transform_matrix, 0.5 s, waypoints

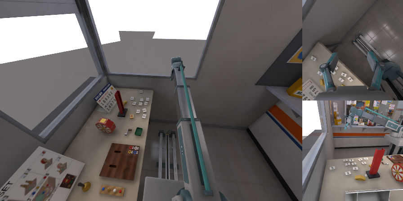R 885 36 1072, 27 -14 -95, -68 -73 -8, 81. Camera 38 179 1597, 73 8 -68, 11 -99 0
matrix: 0.678 -0.683 0.270 0.885 -0.673 -0.725 -0.144 0.036 0.295 -0.084 -0.952 1.072; gripper: 0.081

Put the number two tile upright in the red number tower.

matrix: 0.801 -0.401 0.444 0.873 -0.396 -0.912 -0.109 0.159 0.449 -0.088 -0.889 1.000; gripper: 0.073
